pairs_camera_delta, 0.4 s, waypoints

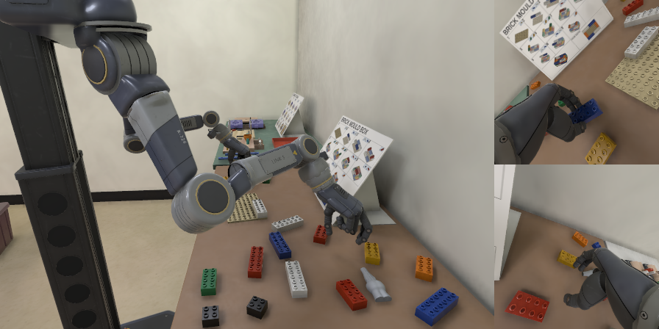R 245 175 724, 3 95 32, 88 13 -47, 58, tips 15 10 125, 24 83 125, 6 83 125, -10 40 66, -22 39 59. L -28 23 1180, 3 95 32, -99 -2 15, 25, tips 15 -25 124, 24 -66 125, 6 -66 125, -10 -42 56, -22 -42 51. Base. Camera 465, -3 -95 -32

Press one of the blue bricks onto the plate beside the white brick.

R: position x=+87 y=+36 z=-111 rotation rx=+0.6 ry=+17.9 rz=+6.1 grip=+1 thumb thumb_x=+0 thumb_y=+0 thumb_z=+0 index index_x=+0 index_y=+0 index_z=+0 middle middle_x=+0 middle_y=+0 middle_z=+0 ring ring_x=+0 ring_y=+0 ring_z=-1 little little_x=+1 little_y=+0 little_z=-1 | L: position x=+39 y=+34 z=-103 rotation rx=-0.3 ry=-12.0 rz=-4.3 grip=-14 thumb thumb_x=+4 thumb_y=-34 thumb_z=-14 index index_x=-2 index_y=+17 index_z=-6 middle middle_x=-1 middle_y=+16 middle_z=-7 ring ring_x=+0 ring_y=+0 ring_z=+0 little little_x=+0 little_y=+0 little_z=+0 | base forward=+0 left=+0 turn_left=+0.0
